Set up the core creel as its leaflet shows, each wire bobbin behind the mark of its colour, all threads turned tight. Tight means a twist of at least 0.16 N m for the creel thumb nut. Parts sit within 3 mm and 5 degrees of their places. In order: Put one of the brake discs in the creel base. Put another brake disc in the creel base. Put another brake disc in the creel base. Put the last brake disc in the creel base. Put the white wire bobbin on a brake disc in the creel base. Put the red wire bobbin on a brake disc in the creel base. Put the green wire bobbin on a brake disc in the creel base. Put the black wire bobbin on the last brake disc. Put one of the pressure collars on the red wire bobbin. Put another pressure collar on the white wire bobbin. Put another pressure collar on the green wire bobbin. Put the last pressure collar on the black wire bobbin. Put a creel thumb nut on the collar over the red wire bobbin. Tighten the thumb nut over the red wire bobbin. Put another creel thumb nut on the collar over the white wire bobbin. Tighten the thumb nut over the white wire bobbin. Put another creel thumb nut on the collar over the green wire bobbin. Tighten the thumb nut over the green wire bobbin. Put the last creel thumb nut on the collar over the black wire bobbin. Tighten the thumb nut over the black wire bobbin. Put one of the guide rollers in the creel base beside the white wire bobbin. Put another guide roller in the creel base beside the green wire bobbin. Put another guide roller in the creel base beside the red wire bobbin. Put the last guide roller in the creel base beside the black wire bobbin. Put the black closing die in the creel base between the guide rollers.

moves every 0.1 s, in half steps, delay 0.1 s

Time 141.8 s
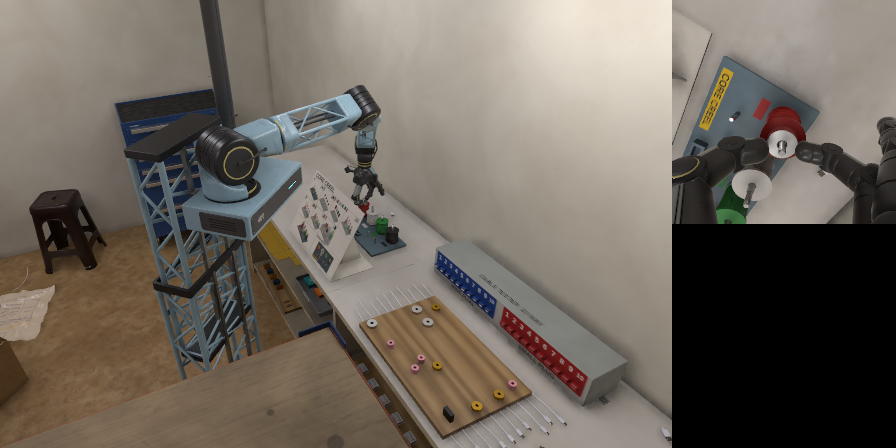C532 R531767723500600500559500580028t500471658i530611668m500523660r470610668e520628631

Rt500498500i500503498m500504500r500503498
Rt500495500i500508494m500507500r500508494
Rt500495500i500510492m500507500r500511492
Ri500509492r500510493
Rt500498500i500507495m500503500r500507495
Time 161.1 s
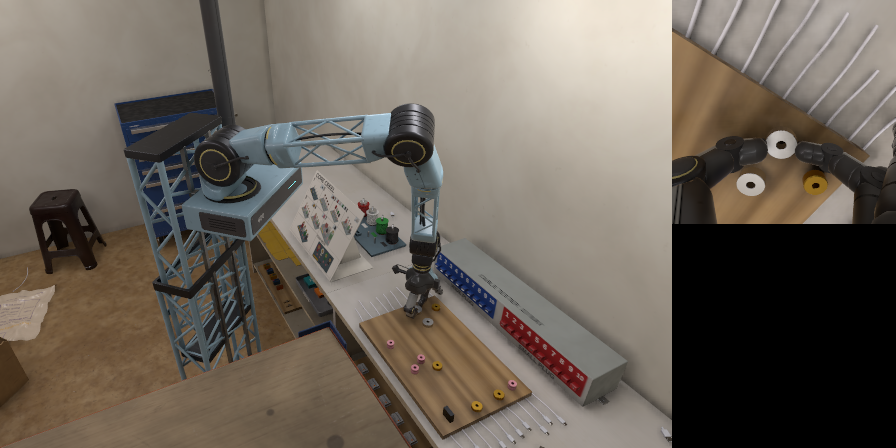C532 R569781556500600500557500582028t500470658i530619661m500522659r470618663e545606516

Ri500492506r500499501
R500500500m500497500r500498501
R500492500i500496503r500496503
R500480500r500499501
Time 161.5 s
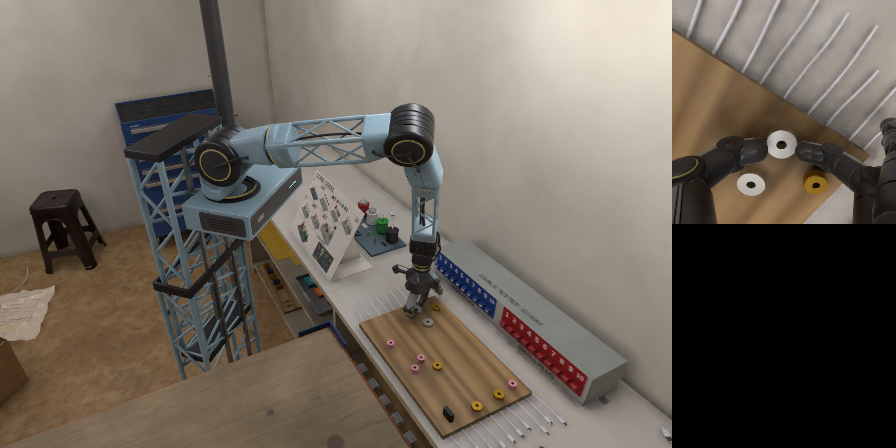C532 R569780556500600500557500582028t500471658i530612667m500522660r470613667e545606516

R500456500
R500434503e482448481
R500408516
R495396533
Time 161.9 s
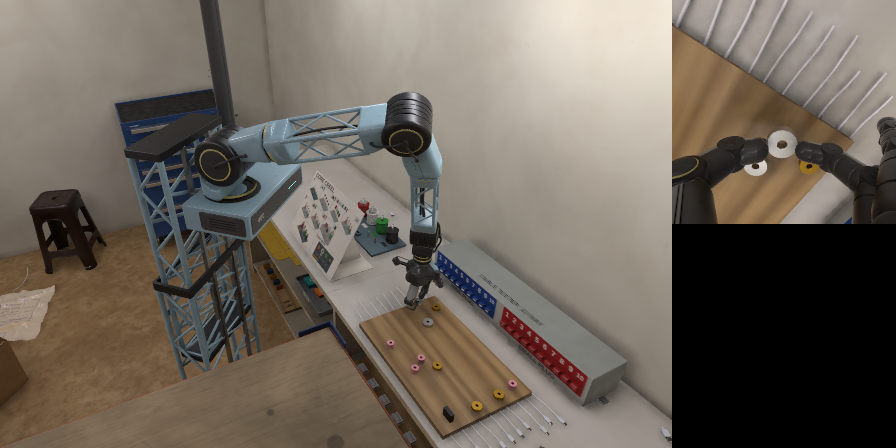C532 R569768557501600500557500582028t500471658i530611668m500522661r470616665e542595513

R491398561
R486412589e487440536
R483438613
R482462626
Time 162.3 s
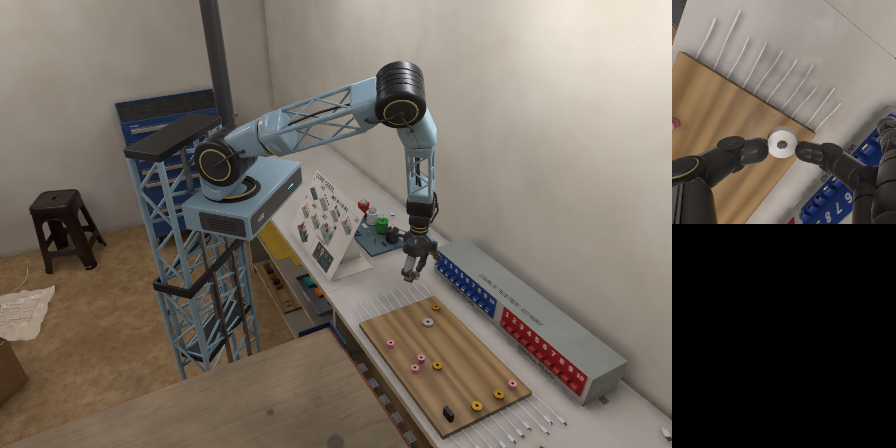C532 R566749574501600500557499582028t500471658i530611668m500522661r470616664e539581522

R480482634500498503500
R480494634e518514588
R480500634e517520590
R481500633e514522593
